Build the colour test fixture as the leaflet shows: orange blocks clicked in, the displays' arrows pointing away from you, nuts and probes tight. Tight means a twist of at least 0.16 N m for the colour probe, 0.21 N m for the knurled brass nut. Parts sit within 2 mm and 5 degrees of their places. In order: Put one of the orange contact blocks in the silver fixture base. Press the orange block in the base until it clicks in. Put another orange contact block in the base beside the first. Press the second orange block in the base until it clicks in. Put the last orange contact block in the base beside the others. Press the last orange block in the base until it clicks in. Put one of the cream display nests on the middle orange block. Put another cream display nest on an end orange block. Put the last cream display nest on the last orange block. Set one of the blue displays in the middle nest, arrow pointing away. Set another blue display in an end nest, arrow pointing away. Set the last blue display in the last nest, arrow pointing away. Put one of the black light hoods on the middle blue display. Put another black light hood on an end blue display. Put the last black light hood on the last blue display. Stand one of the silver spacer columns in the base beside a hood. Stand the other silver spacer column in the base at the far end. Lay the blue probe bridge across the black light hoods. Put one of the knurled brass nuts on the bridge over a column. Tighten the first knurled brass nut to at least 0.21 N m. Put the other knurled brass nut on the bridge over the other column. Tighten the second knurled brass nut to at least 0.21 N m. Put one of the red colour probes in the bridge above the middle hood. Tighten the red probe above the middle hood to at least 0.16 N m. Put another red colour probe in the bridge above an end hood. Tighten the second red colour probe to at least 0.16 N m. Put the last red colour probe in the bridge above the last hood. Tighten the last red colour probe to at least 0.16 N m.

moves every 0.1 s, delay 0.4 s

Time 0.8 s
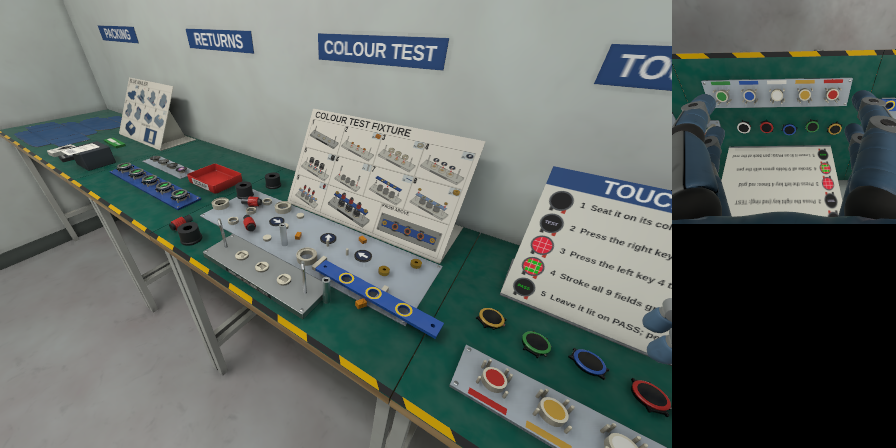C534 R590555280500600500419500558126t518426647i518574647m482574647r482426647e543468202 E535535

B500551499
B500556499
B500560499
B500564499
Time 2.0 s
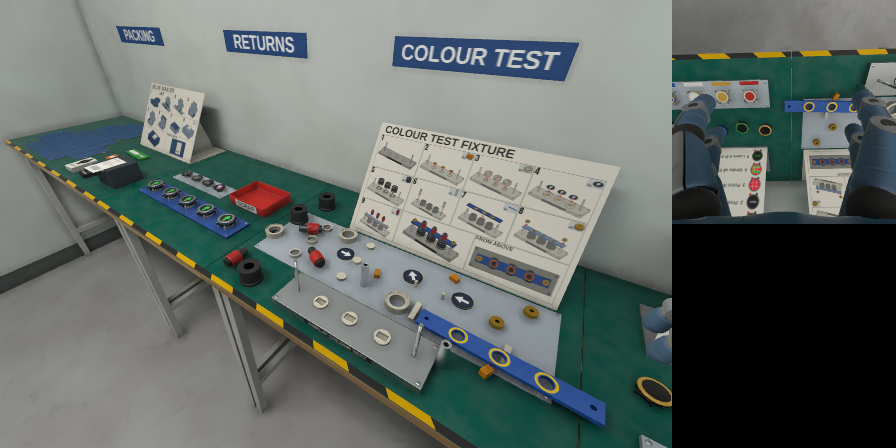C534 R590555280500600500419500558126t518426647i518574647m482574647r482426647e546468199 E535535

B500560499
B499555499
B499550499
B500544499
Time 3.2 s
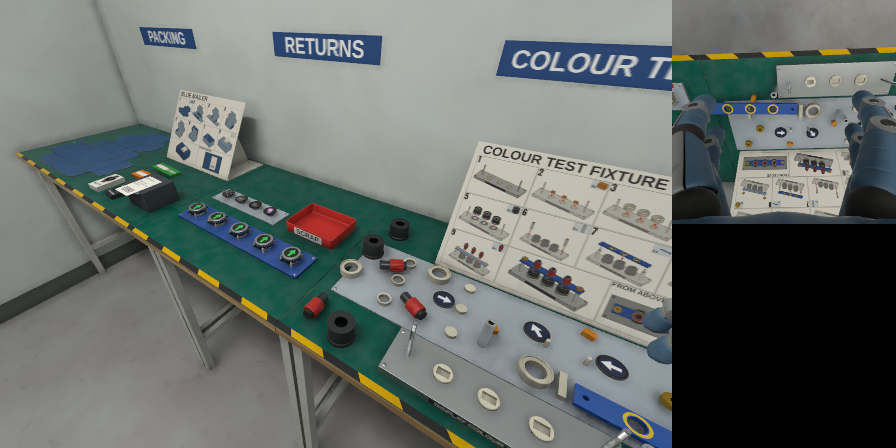C534 R590555280500600500419500558126t518426647i518574647m482574647r482426647e543468201 E535535

R500497500
R499490499e499491499
R499482499e499482499
R499479499e499478500
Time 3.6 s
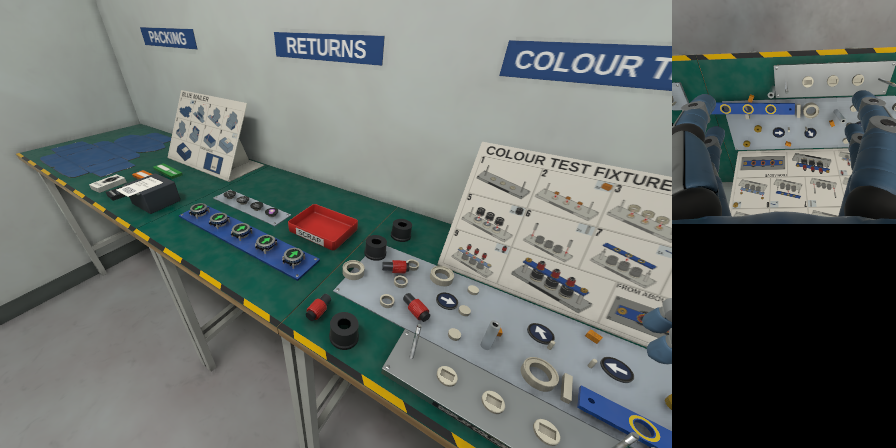C534 R590555280500600500419500558126t518426647i518574647m482574647r482426647e543468202 E535535

R501482501e500478502
R501488501e501484502
hold
hold
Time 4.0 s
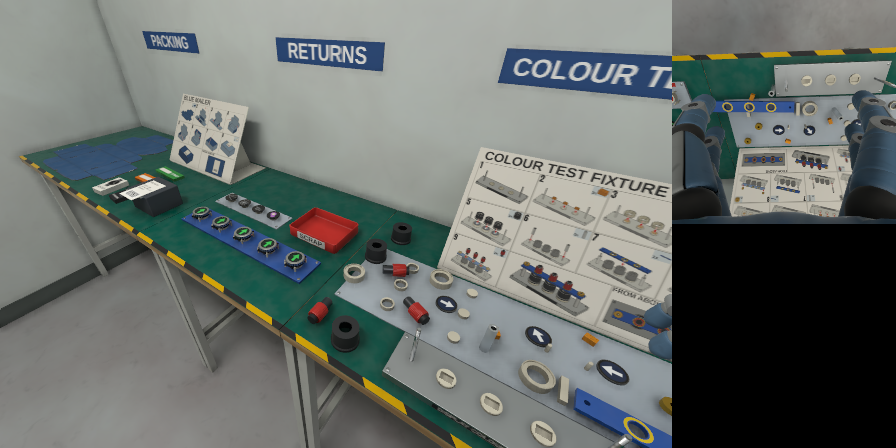C534 R591554281500600500419500558126t518426647i518574647m482574647r482426647e543469202 E535535

hold
hold
hold
E493503
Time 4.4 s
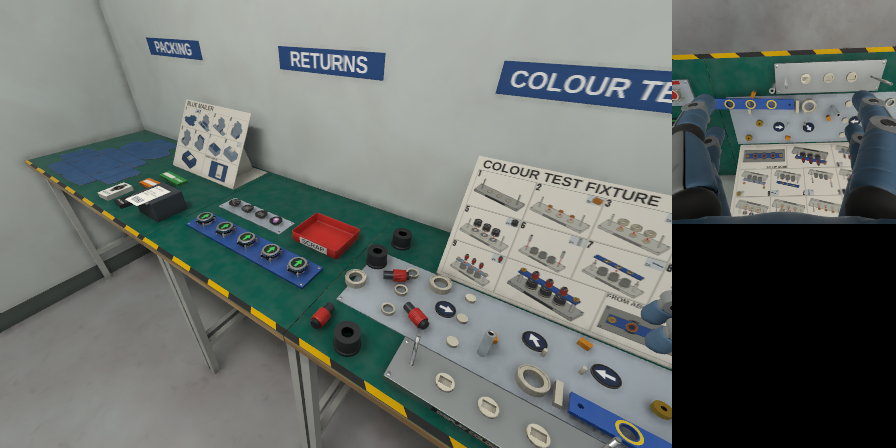C534 R592555282500600500419500558126t518426647i518574647m482574647r482426647e544468204 E535535

E471512
E438526
E406539
E387547
E386547
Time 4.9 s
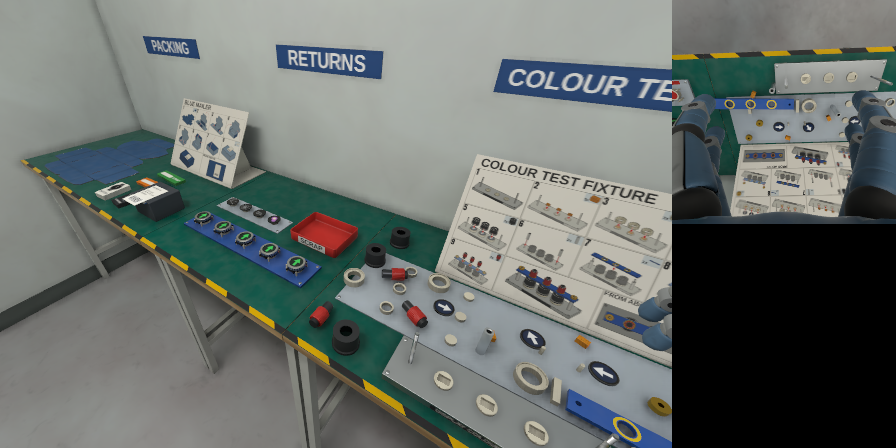C535 R590555285500600500417500555126t518426647i518574647m482574647r482426647e545468206 E533536

E405539
E439525
hold
hold
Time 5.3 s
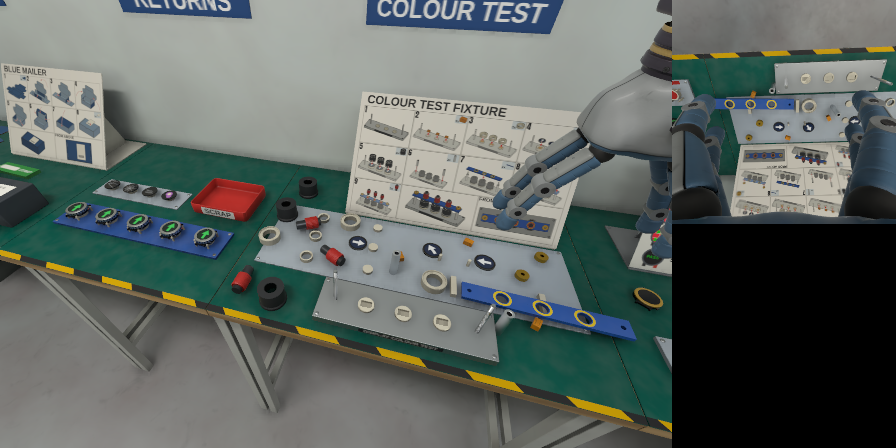C544 R563552316500600500402500521126t518426647i518574647m482574647r482426647e550464225 E512544

hold
hold
hold
hold
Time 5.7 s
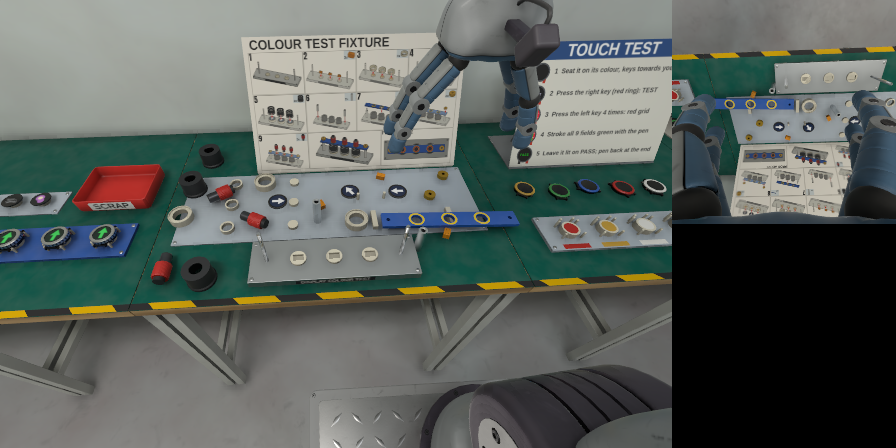C551 R538549331500600500400500494126t518426647i518574647m482574647r482426647e550462240 E496551

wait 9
R497504504500499500500t500501500i500499500m500499500r500501500
R493510508501498500500t500505500i500495500m500495500r500505500
R486519514501496500500t500508500i500492500m500492500r500508500
R480527519502495500500t500510500i500490500m500490500r500510500
R475535526502494501500t500510500i500490500m500490500r500510500
R473538528503493501500t500508500i500490500m500490500r500510500
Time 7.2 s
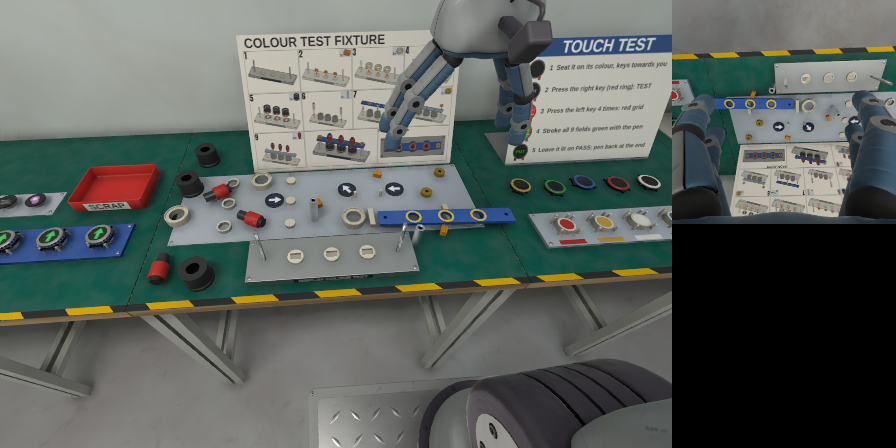C551 R537550332500600500400500493126t518426647i518573647m482573647r482427647e550462241 E496551

R472540529503492501500t500506500i500489500m500489500r500511500
R472539529504492501500t500505500i500489500m500489500r500511500
R472539530504493501500t500506500i500489500m500489500r500511500
R471539529504493501500t500507500i500489497m500489497r500511497
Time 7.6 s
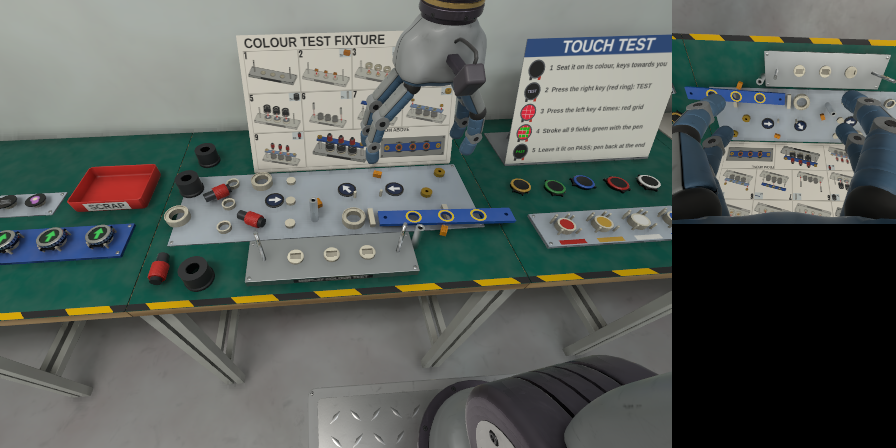C551 R529561340500600502401500486109t518438647i518562647m482562647r482438647e548462254 E496551

R471540529503492501500t500508499i500489492m500489492r500511492
R472540530503492502500t500508499i500489488m500489488r500511488
R472540530503492502500t500508496i500490486m500490486r500510486
R472539530504492502500t500509493i500490491m500490491r500510491
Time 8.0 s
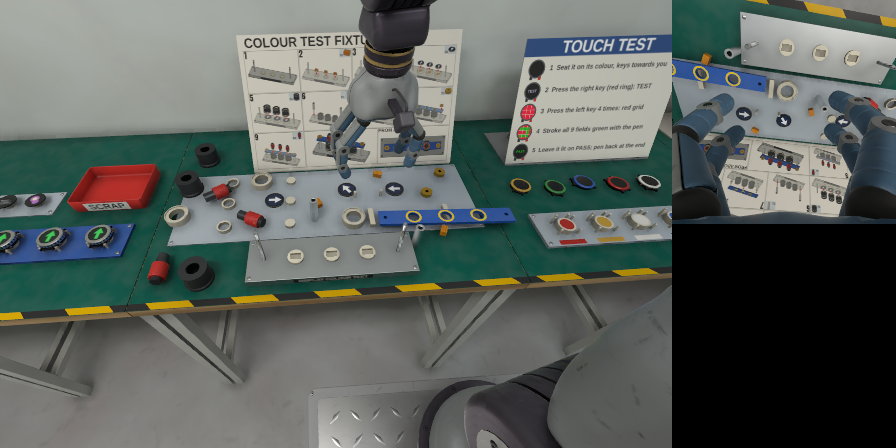C551 R517579353499600506403500475088t518445647i518549647m482549647r482451647e541464273 E496551

R472540529504492502500t500509490i500490495m500490495r500510495
R473541528503493501500t500509488i500490499m500490499r500510499
R477540524503494501500t500510491i500495500m500495500r500505500
R482536519502495501500t500509495i500495500m500495500r500505500
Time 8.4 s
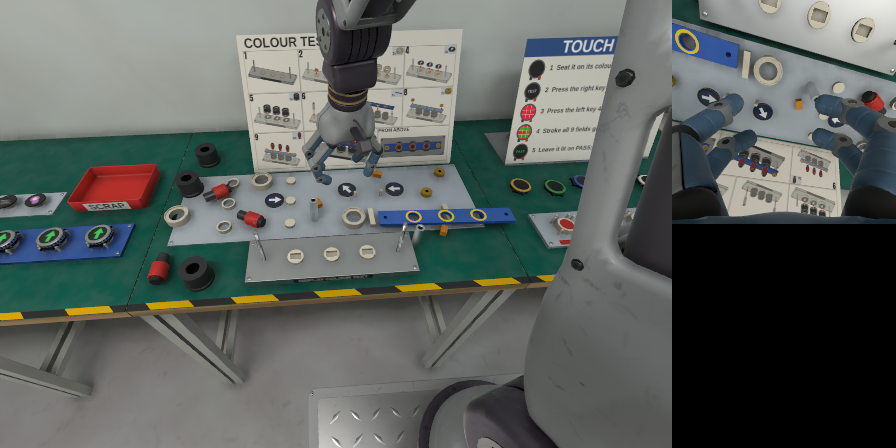C551 R505596366496600509407500464063t518456645i518534635m482534635r482466635e532471293 E496551

R490526512502497501500t500507498i500496500m500496500r500504500
R495517506t500506500
R499508501t500505500
Rt500503499i500498499m500498499r500502499
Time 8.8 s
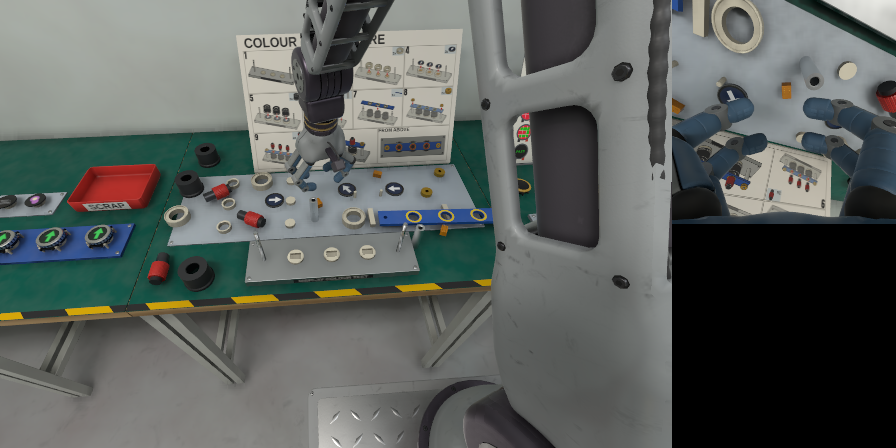C551 R494614378494599512411500454040t518468632i518524631m482524631r482476631e523482310 E496551

Rt500505498i500493497m500493497r500507497
Rt500502500i500501500m500501500r500499500
R500500500i500502501m500502501r500498501
R500505501t500500501
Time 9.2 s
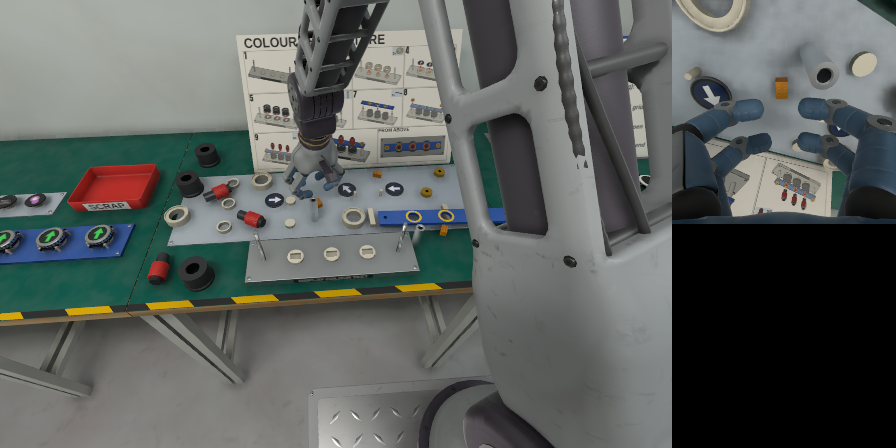C551 R491623381493599514412500452028t518477631i518520631m482520631r482480631e519488316 E496551

R500512502500501501500
R500518503
R500521503500501500500
R500518502
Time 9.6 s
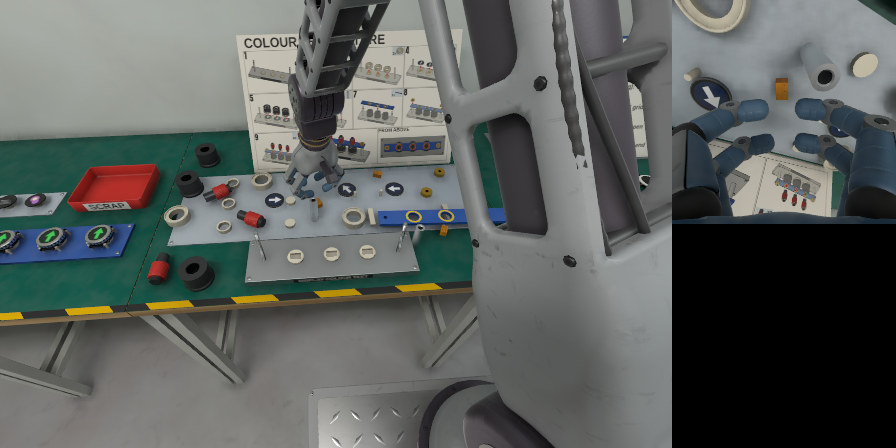C551 R491623381493599514412500452023t518480630i518518630m482518630r482482630e519488316 E496551

R499512501
hold
R500502500
hold
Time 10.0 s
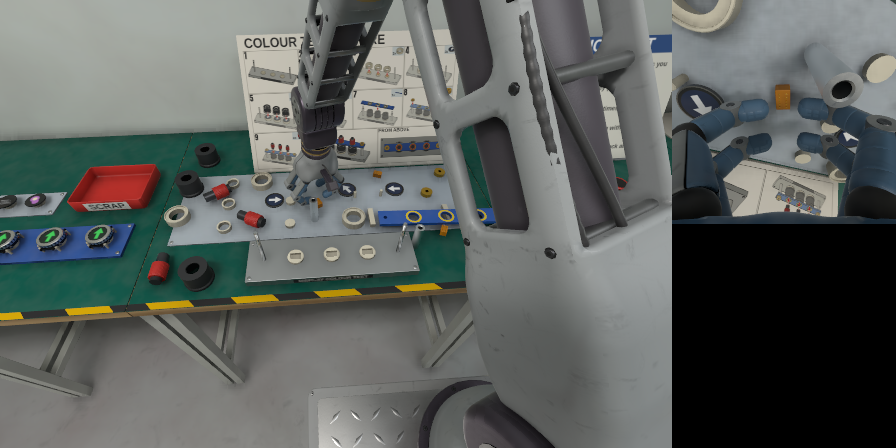C551 R491631382493599514412500453024t518480631i518520631m482520631r482480631e517493321 E496551

hold
Rt500503500i500498500m500498500r500502500
Rt500506500i500495500m500495500r500505500
Rt500506500i500495500m500495500r500505500
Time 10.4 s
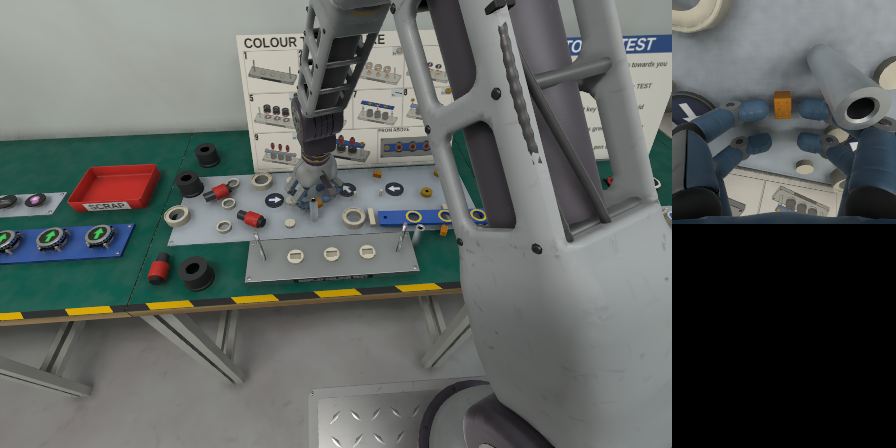C551 R491633382493599514412500453024t518480631i518520631m482520631r482480631e517494322 E496551

Ri500495500m500495500r500505500
Rt500502500i500495500m500495500r500505500
Rt500502500i500495500m500495500r500505500
Rt500498500i500500499m500495500r500505500
Rm500495500r500505500
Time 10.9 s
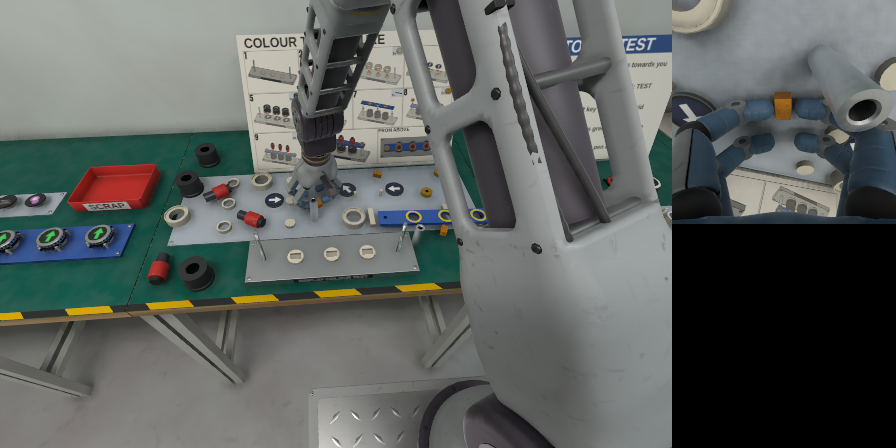C551 R491633382493599514412500453015t518485631i518516631m482516631r482484631e517494322 E496551

Rm500495500r500505500
Rm500495500r500505500
Rt500504498i500495498m500496497r500504497
Rt500508497i500490496m500492495r500508495
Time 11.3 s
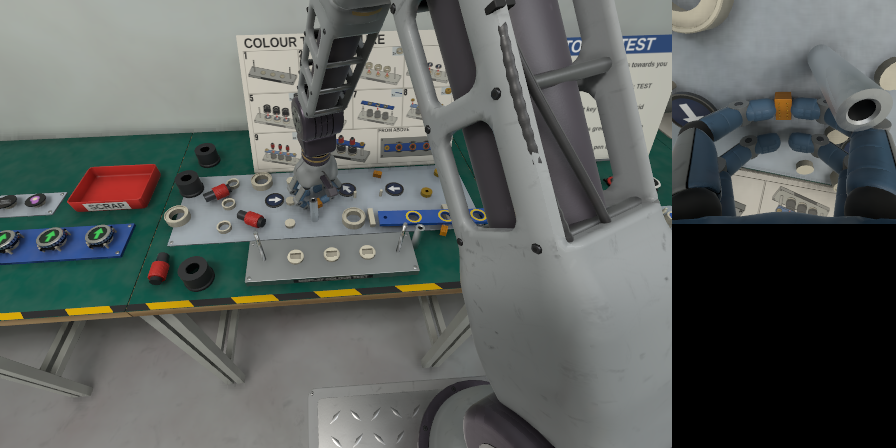C551 R491633382493599514412500453013t518485631i518514631m482510631r482490631e517494322 E496551

Rt500501500i500501500m500497499r500503499
Rt500503499i500497499m500495498r500505498
Rt500505497i500493496m500491495r500509495
Rt500508496i500488494m500487492r500513492
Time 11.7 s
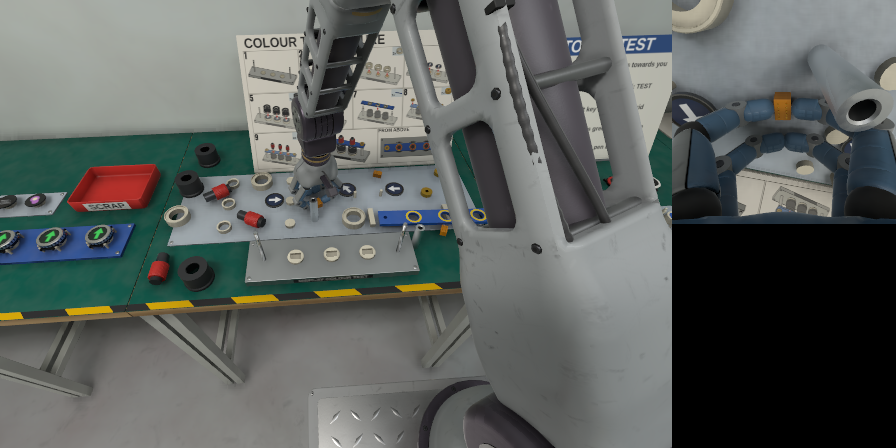C551 R491633382493599514412500453013t518485630i518514630m482507631r482493631e517494322 E496551

hold
Rt500508496i500488494m500487492r500513492
R500499500
R500493500
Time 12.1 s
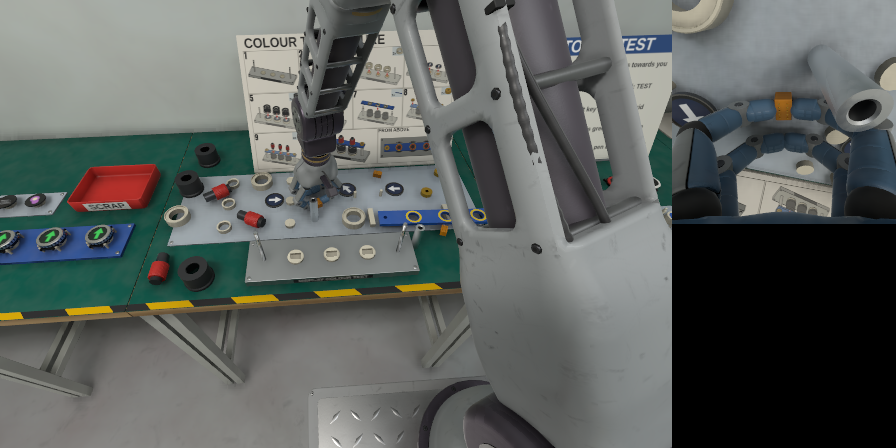C551 R491633382493599514412500453010t518487630i518513630m482506630r482494630e517494322 E496551

R500486500
R501476499500502500500
R503468497500505500500
R507461491499512500500
